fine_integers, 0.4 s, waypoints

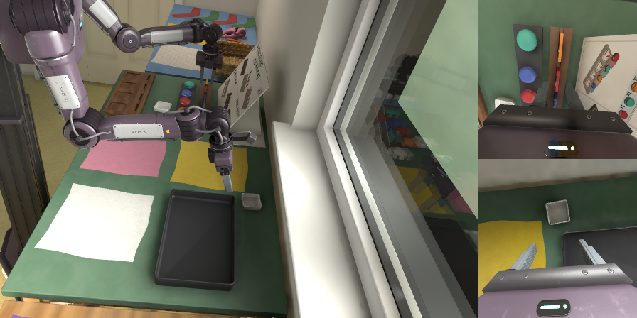R 548 -336 94, 29 -8 -96, -24 -97 0, 85. L 596 295 94, 0 0 -100, 97 -24 0, 34. Base. Camera 246 -1150 846, 29 74 -61, 96 -25 16
54815,-33644,9407,30438,-3758,4596,8540,59585,29526,9405,-24774,-19300,22,3400,0,0,0

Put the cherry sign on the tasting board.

54848,-33641,9328,30440,-3762,4586,8540,59472,29272,7431,-24774,-19297,27,2500,-16,20,1
